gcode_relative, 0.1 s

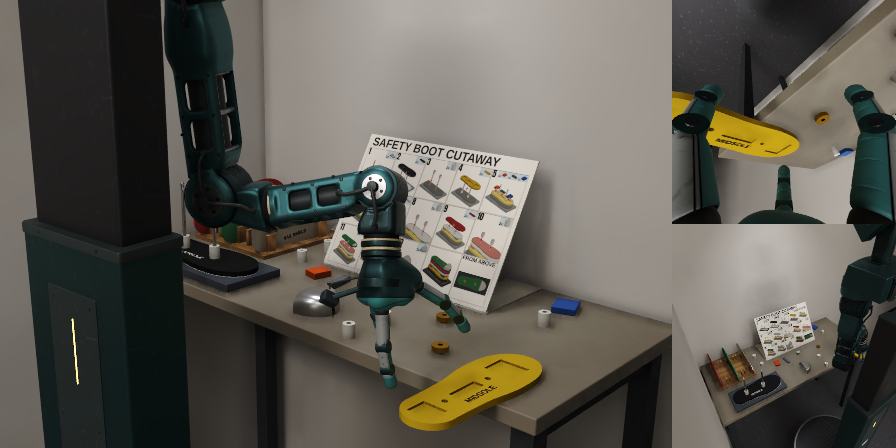R 214 -304 119, 39 -10 -91, 90 23 36, 148, tips 0 -84 153, 73 42 153, -73 42 153. Base. Camera -824 -1047 662, 73 63 -27, 65 -76 0

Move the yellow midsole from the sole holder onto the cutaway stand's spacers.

G91 G1 X2.8 Y-8.3 Z1.1 A0.6 B4.3 C0.1 S147.8
